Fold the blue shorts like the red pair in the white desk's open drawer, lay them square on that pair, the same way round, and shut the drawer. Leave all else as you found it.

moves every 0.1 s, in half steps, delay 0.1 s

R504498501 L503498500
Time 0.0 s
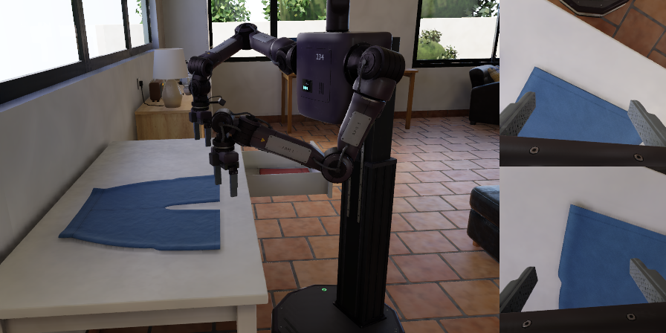C518 R449615665500600500544500410110e496516714 L476627568500600500544500410110e560604555

R507490508500506500500e506492502
R513480519502514501500e518480506
R519470529500522503500e532472511
R522466534500526503500
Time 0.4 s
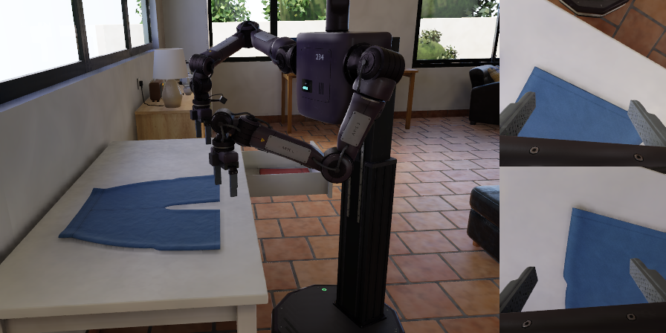C518 R451611669499600500535500406110e501512716 L476627568500600500545500410110e560604555

R524464538500528503500
R525464541502528501500
R525462541502530501500
R525460541500532503500e552470506
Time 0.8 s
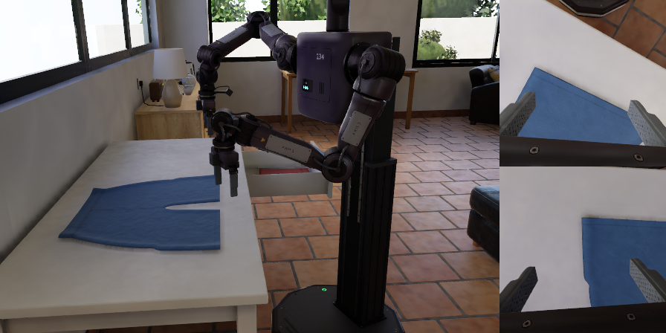C518 R457602679498600501511501401110e511502717 L476627568501600500545500410110e560604555

R526458542500534503500e555474506
R527456545500534503500
R527456547500534503500
R528456546502534501500
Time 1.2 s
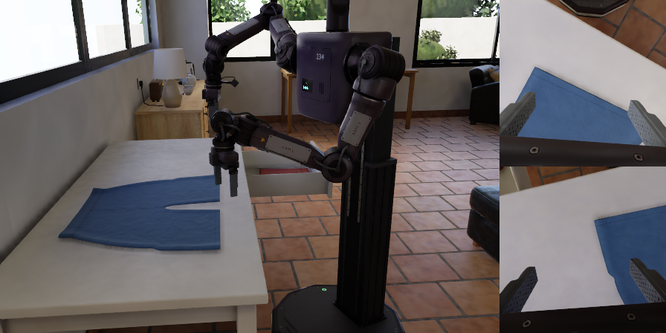C518 R461594688496600502488501401110e525495718 L476627568500600500545500410110e560604555

R528456546500536500500
R526456546500536503500
R526456546500534503500
R528456546502534501500
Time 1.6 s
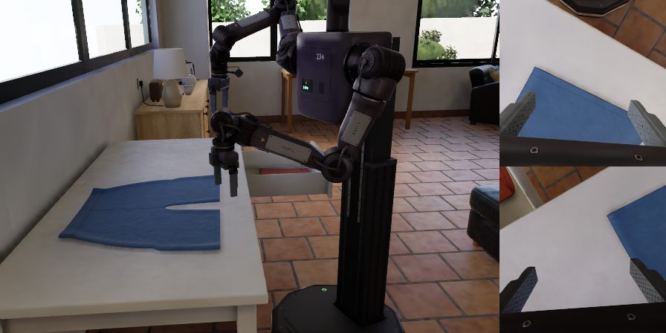C518 R467585698495600503462501408110e538491716 L476627568501600500545500410110e560604555

R527456545502534501500e542498496
R527458545500534503500
R525460543500532503500
R525462541502530501500
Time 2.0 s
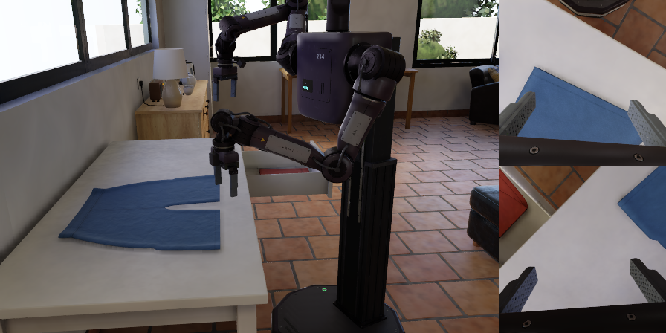C518 R472576708494600505439500420110e549490715 L476627568500600500545500410110e560604555

R523464537502528501500
R522464534502528501500
R522466534502526501500
R519470531500522503500e514508501
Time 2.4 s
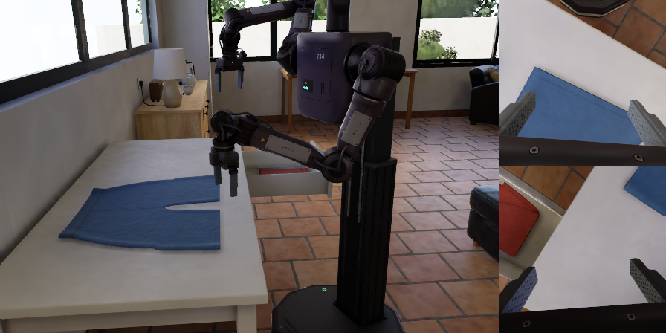C518 R476569716495600507424500435110e554488712 L476627568500600500545500410110e560604555

R516480522499516502500e508512506
R508492509500508500500e498506506
hold
hold
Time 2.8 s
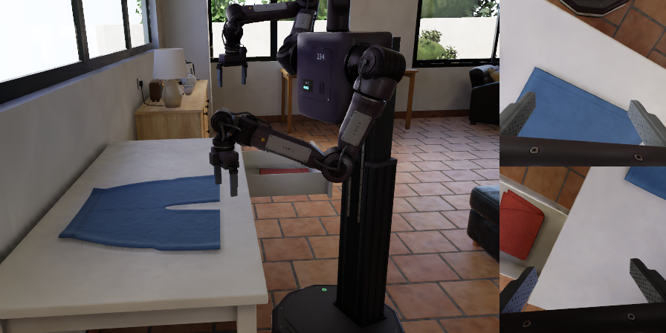C518 R478566719495600507419500441110e556490713 L476627568500600500545500410110e560604555

hold
hold
hold
R506496499
hold
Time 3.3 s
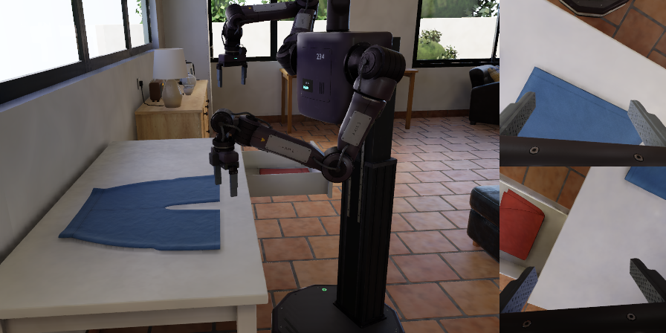C518 R478566719495600507419500441110e556490713 L476627568500600500545500410110e560604555

R504496498
hold
hold
B500500499
B500500490
